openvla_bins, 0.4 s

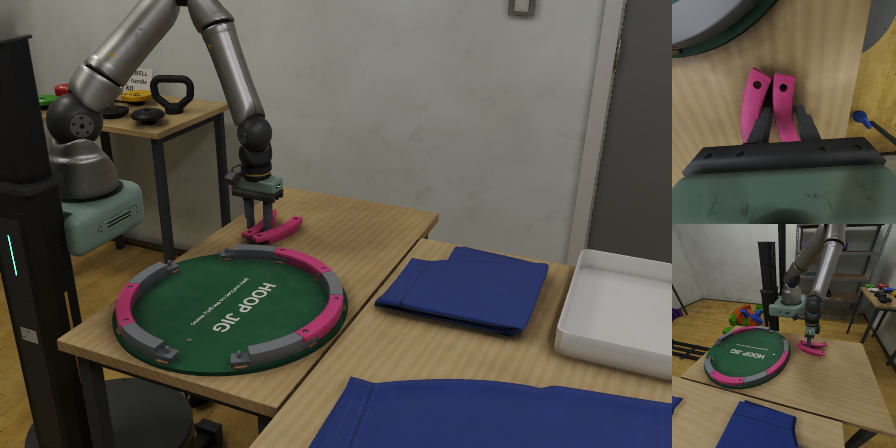R -180 3 1637, 0 91 41, -90 -18 40, 35. Camera 685, 0 -91 -41

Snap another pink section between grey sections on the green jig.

128 133 130 128 128 128 81
